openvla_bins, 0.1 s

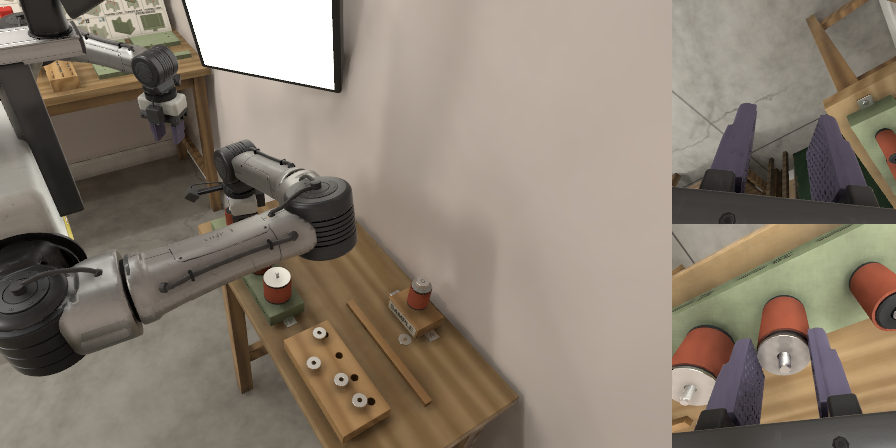R -206 2 1082, -6 73 68, -30 -67 68, 35. L -403 -216 1168, -6 73 68, 97 20 -14, 39. Base. Camera 842, 6 -74 -67

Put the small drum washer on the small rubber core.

128 129 129 128 128 128 67 128 128 128 128 128 128 106 128 128 128
